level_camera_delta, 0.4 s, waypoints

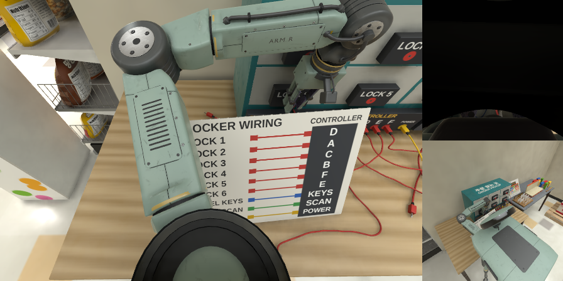R 234 375 411, -4 97 24, 100 3 4, 24. Base. Head 0 53. Camera 561, 0 80 60, 100 0 0

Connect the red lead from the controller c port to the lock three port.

R501485493500500500500 B500500500
